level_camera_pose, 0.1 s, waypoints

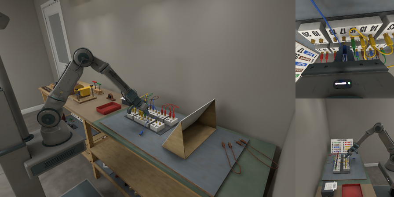R -27 522 1049, 43 80 42, -70 0 72, 12. Base. Camera 629, -1 36 93, 100 4 0
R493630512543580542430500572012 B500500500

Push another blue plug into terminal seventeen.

R494633512543580542430500572000
